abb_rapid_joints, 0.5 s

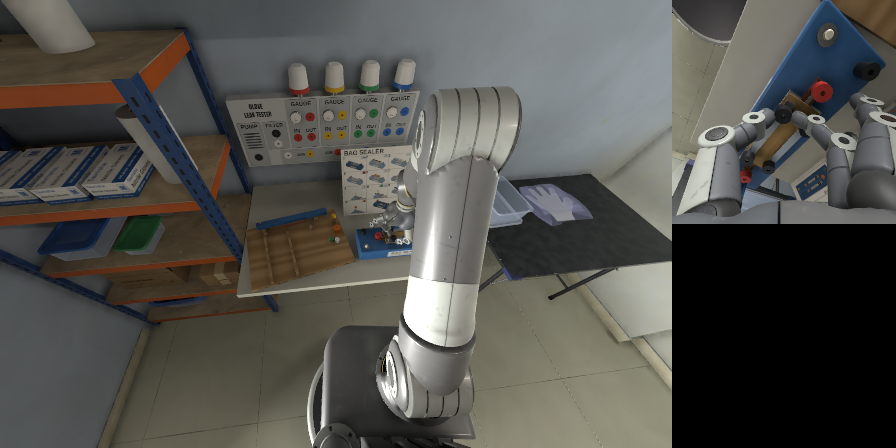R joints -3 30 -12 117 1 40 -67, 536 -62 944, 1 0 -100, 77 64 1, 20, tips 0 -24 175, 30 94 176, 0 19 177, -30 100 174. Torso joints 821. Base. Camera 15 158 1683, 61 1 -79, 2 -100 0
MoveAbsJ [-2.9,30.0,-12.2,116.5,0.9,39.6,-66.7], vmax, fine, tool0;
g_MoveTo 20.4;
Set_thumb [0.0,-24.4,175.5];
Set_index [30.3,93.9,176.3];
Set_middle [0.0,19.4,177.2];
Set_ring [-30.3,100.3,174.3];
Set_torso [821.1];
Set_base [0.0,0.0,0.0];

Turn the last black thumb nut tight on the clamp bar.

MoveAbsJ [-3.2,29.9,-12.2,116.5,0.8,39.8,-66.5], vmax, fine, tool0;
g_MoveTo 28.0;
Set_thumb [0.0,-27.8,174.6];
Set_index [30.3,100.4,172.7];
Set_middle [0.0,24.2,177.3];
Set_ring [-30.3,105.7,170.9];
